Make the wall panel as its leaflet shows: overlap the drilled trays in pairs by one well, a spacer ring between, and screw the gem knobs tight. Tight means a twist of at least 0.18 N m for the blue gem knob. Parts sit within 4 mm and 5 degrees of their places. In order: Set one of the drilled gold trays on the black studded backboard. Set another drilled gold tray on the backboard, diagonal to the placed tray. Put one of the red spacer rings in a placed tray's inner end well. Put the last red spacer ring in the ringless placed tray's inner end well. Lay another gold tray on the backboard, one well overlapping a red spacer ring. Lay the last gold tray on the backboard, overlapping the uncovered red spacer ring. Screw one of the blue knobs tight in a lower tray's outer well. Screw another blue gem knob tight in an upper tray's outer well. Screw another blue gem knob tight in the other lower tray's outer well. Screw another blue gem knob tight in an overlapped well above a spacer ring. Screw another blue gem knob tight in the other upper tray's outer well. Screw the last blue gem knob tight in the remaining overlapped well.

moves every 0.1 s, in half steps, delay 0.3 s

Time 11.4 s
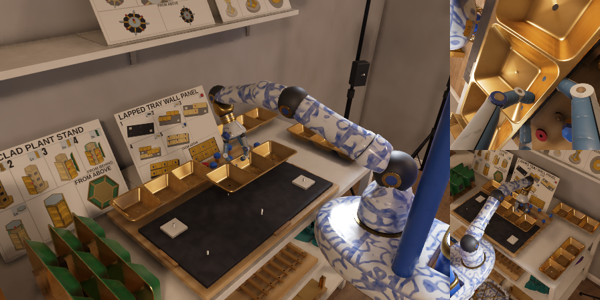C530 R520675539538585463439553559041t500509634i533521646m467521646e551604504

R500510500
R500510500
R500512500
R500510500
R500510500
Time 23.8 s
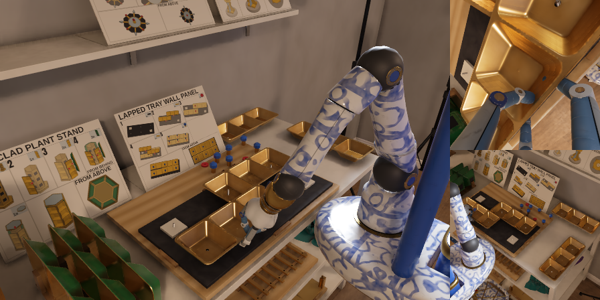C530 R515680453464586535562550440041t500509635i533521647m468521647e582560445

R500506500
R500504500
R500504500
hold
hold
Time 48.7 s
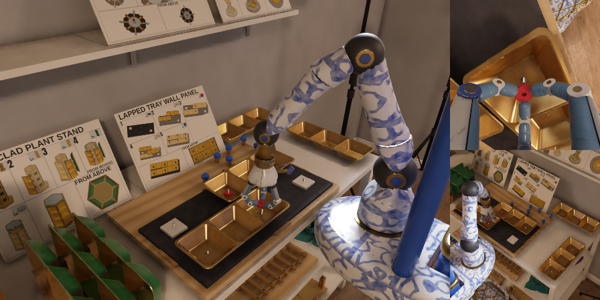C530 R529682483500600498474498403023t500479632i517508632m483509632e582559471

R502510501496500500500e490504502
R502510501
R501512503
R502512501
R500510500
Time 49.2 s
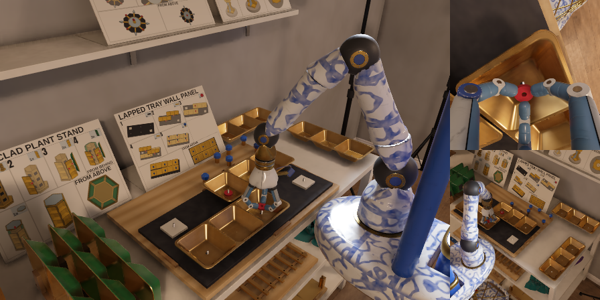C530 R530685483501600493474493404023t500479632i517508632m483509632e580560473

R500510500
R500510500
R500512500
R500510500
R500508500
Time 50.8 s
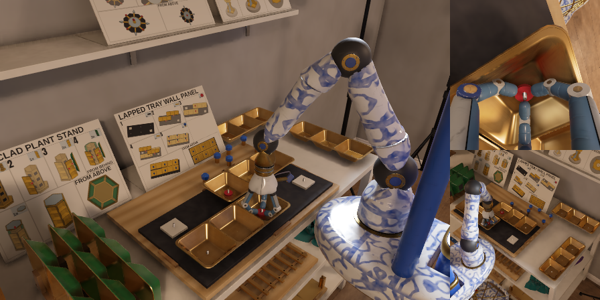C530 R530690483501600493474493404025t500479632i518509633m482509632e576562475

Rt500496501
Rm496504502
R501494503t500495501m495504502
R501480503i502501500m495505502
R502460501i501500500
R501442498t500500501i501501500m500501500
R500432500t500503500m502499500
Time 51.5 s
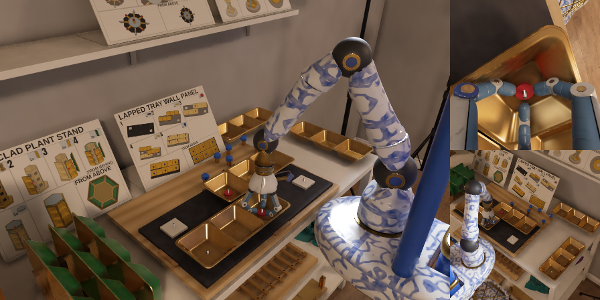C530 R530689483501600493475493404032t500475632i520510632m479511632e577562475

R500432500i500501500
R500444500
R500460500
R500476500
R500488500
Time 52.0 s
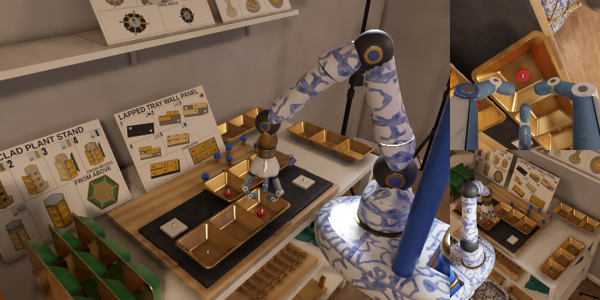C530 R530675483500600493474493404034t500475633i521511632m478513633e587557471

hold
hold
hold
B500498500
B500493500
B500485500
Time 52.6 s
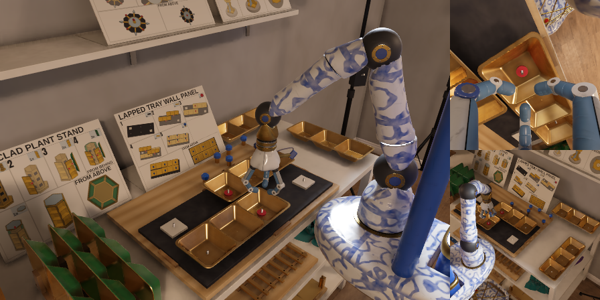C530 R530669483500600492474493404033t500475633i521512632m479512633e591555469

R501500503 B500476500
B500468500
B499461500
B499455500
B500450500
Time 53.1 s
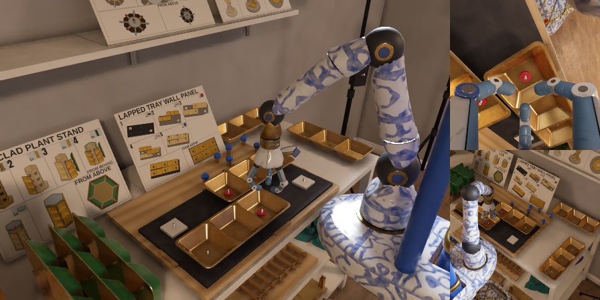C530 R533669486501600493474493404033t500475633i521512632m479512633e595555474

B500446500
B499442500
B499439500
B500438500
B500438500
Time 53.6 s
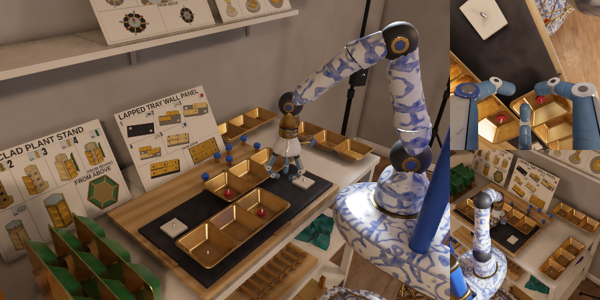C530 R552669505501600492474493404033t500475633i521512632m479512633e612555491

B499440500
B499443500
B500447500
B500451500
B500457500
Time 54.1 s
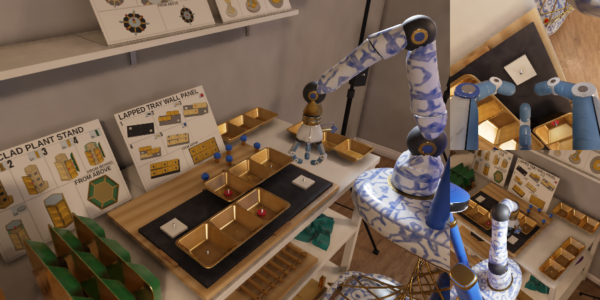C530 R575669528501600492474493404033t500475633i521512632m479512633e635555514

B499464499
B499471499
B500479500
B500488500
hold
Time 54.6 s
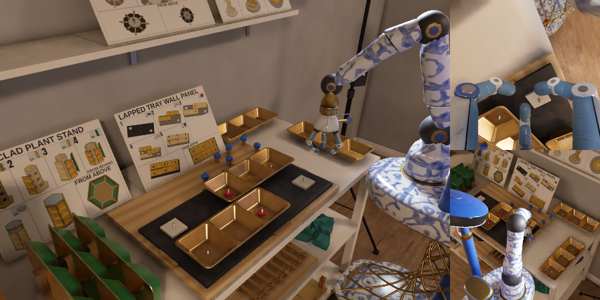C530 R593669545500600492474493404033t500475633i521512632m479512633e653555531

hold
hold
hold
hold
R490500517504494500500
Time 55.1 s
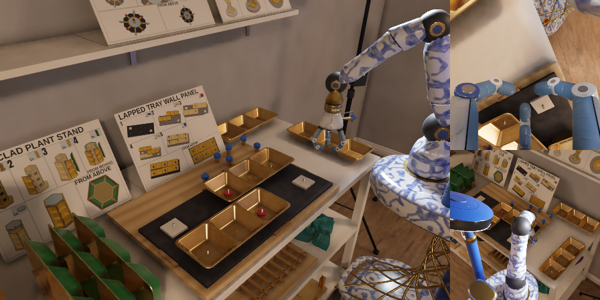C530 R597669549500600492474493404033t500475633i521512632m479512633e657555536

R475500539509486500500
R459500564513478502500
R447500584517472501500
R438500599522466501500
R433500605523464502500
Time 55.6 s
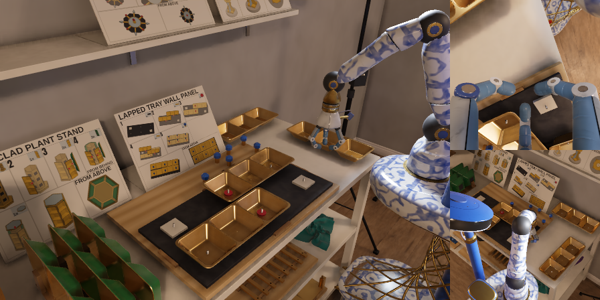C530 R594669553501600496479496402033t500475633i521512632m479512633e655556537

R431500609523464502500
R431500609525462503500
R433500610524462505500
R433498610523462508500
R433498610524462511500
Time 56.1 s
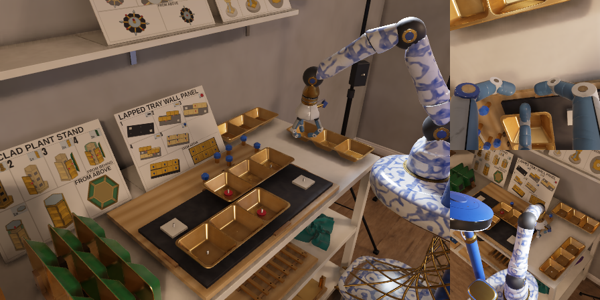C530 R578669579499599513509513401033t500476633i521512632m479512633e642563545

R435500611522462515500
R435500611522462515500e480538546
R434500612521462517500e483544550
R434502608523462517500
R440508604521462517500
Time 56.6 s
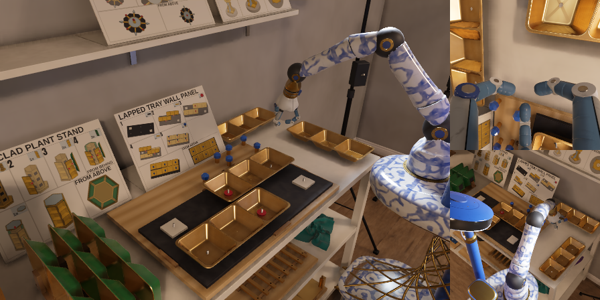C530 R560669609486595529540532414033t500476633i521512632m479512633e634573557

R453526582516472512500
R469546556511484510500
R483548527506492507500
R494540508503496504500
R500522500
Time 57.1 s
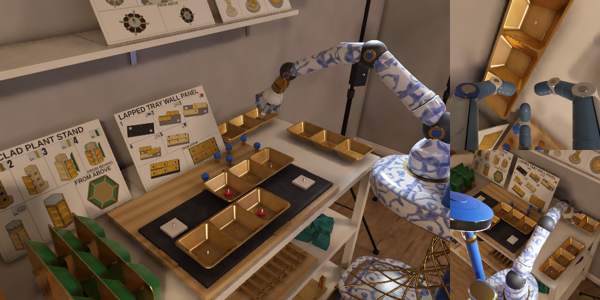C530 R544672636466587536560550437033t500476633i521512632m479512633e630588572

hold
R500500500
hold
Rt500508500i496498501m504498501
Rt500505503i504503503m496502503
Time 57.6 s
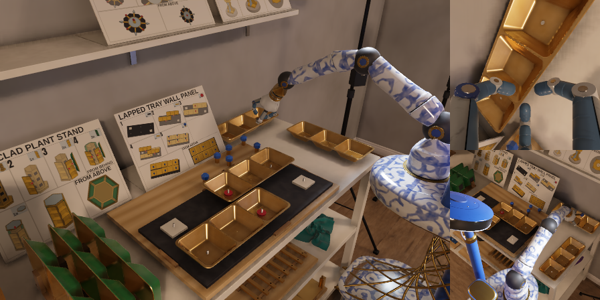C530 R542680640462585537561553441033t500476633i521512632m479512633e628594576

Rt500506502
Rt500506501i506504503m494503503
Rt500507500i504502503m496502503
Rt500507500
Rt500507499i502501502m497502502
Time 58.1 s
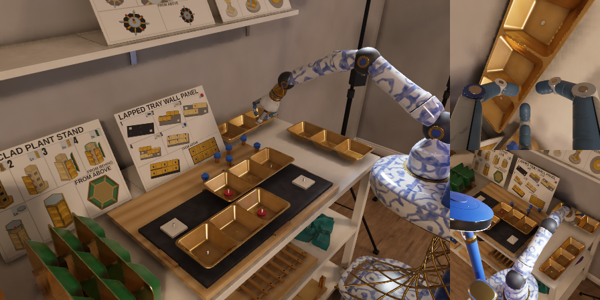C530 R542680640462585537561553441032t500482635i524514635m476514635e628594576

Ri502502502m497502502
Rt500503500i502502502m497502502
Ri503502502m498501502
Ri503501502m498501502
Ri503501502m498501502
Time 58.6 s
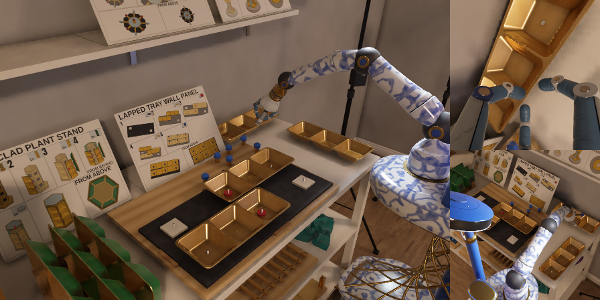C530 R542680640462585537561553441033t500493634i528517639m471517639e628594576

Ri502501502m498501502
R500502500i502501502m497501502
R499516502t500499501i502501502m497502502
R496530503500498500500t500498502i502502502m497502502
R495540506t500497505i503502502m497502502
R493540510t500497506i503502502m497502502
R488534512t500497505i503501502m497502502
R482526514502498501500t500496505i503501502m497502502
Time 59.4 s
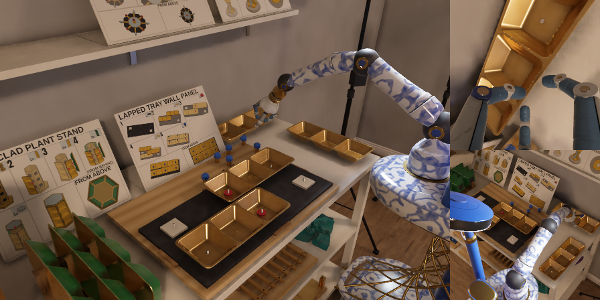C530 R542683640462585537561553441041t500492636i533519643m466520644e627596576

R482520516t500494505i503501501m498501501
R486516516
R493510510i501501500
hold
hold
